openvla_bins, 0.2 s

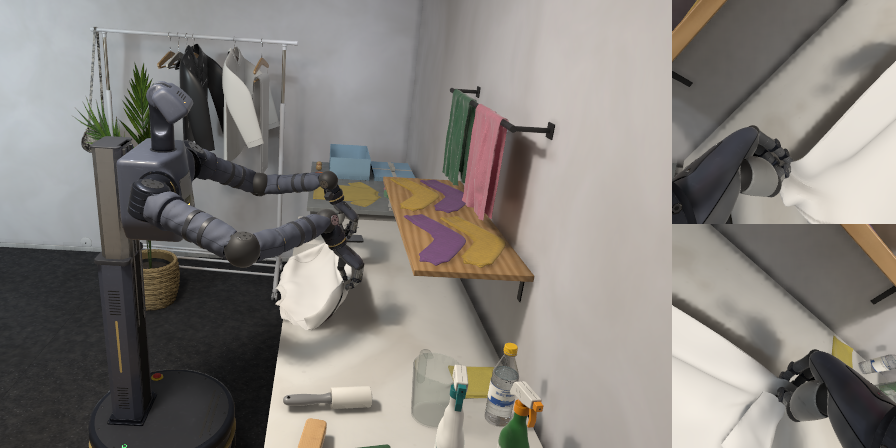R 31 186 1787, -22 92 34, 97 21 9, 0, tips 17 51 119, 23 63 127, 2 54 124, -13 51 122, -28 53 109. L 28 46 2163, -22 91 36, -97 -24 1, 0, tips 16 -51 120, 22 -61 127, 2 -53 124, -12 -49 121, -28 -51 109. Base. Camera 1042, 6 -93 -35

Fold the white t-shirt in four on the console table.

143 144 134 129 128 132 0 128 128 128 128 128 128 128 128 128 128 128 128 128 128 128 143 144 134 129 126 133 0 128 128 128 128 128 128 128 128 128 128 128 128 128 128 128 128 128 128
